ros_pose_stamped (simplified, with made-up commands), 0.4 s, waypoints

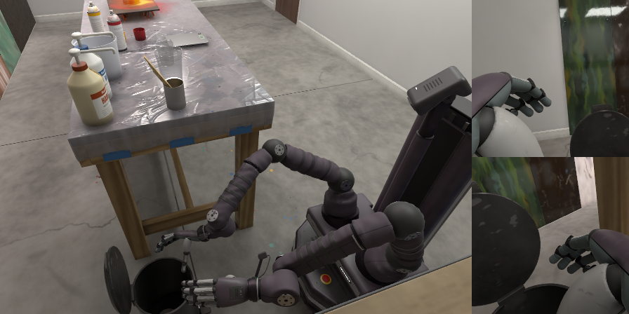R 841 -126 466, 68 40 -62, 59 -80 13, 114, tips 15 -24 138, 21 109 141, 4 109 140, -12 110 136, -28 111 118. L 755 100 655, 56 -56 -61, -80 -15 -59, 114, tips 15 24 137, 21 -109 140, 4 -109 140, -12 -110 136, -28 -111 118. Camera 804 543 1550, -24 -71 -66, -95 32 0
right_pose: {position: {x: 0.8415, y: -0.1259, z: 0.4659}, orientation: {x: -0.845, y: -0.306, z: -0.431, w: 0.080}}
right_gripper: {position: 0.1142}
right_thumb: {thumb_x: 0.0153, thumb_y: -0.0241, thumb_z: 0.1375}
right_index: {index_x: 0.0209, index_y: 0.1092, index_z: 0.1405}
right_middle: {middle_x: 0.0039, middle_y: 0.1094, middle_z: 0.1405}
right_ring: {ring_x: -0.0123, ring_y: 0.1102, ring_z: 0.1365}
right_little: {little_x: -0.0280, little_y: 0.1110, little_z: 0.1180}
left_pose: {position: {x: 0.7551, y: 0.0999, z: 0.6551}, orientation: {x: -0.618, y: 0.651, z: -0.441, w: 0.009}}
left_gripper: {position: 0.1142}
left_thumb: {thumb_x: 0.0150, thumb_y: 0.0245, thumb_z: 0.1374}
left_index: {index_x: 0.0208, index_y: -0.1092, index_z: 0.1403}
left_middle: {middle_x: 0.0041, middle_y: -0.1093, middle_z: 0.1405}
left_ring: {ring_x: -0.0124, ring_y: -0.1100, ring_z: 0.1359}
left_little: {little_x: -0.0281, little_y: -0.1111, little_z: 0.1181}

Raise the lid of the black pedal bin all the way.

right_pose: {position: {x: 0.7987, y: -0.1514, z: 0.5377}, orientation: {x: -0.846, y: -0.307, z: -0.429, w: 0.081}}
right_thumb: {thumb_x: 0.0153, thumb_y: -0.0246, thumb_z: 0.1370}
right_index: {index_x: 0.0209, index_y: 0.1097, index_z: 0.1403}
right_middle: {middle_x: 0.0040, middle_y: 0.1091, middle_z: 0.1403}
right_ring: {ring_x: -0.0123, ring_y: 0.1104, ring_z: 0.1364}
right_little: {little_x: -0.0277, little_y: 0.1114, little_z: 0.1185}
left_pose: {position: {x: 0.7551, y: 0.1001, z: 0.6550}, orientation: {x: -0.618, y: 0.651, z: -0.441, w: 0.009}}
left_thumb: {thumb_x: 0.0150, thumb_y: 0.0244, thumb_z: 0.1374}
left_index: {index_x: 0.0211, index_y: -0.1100, index_z: 0.1406}
left_ring: {ring_x: -0.0126, ring_y: -0.1100, ring_z: 0.1359}
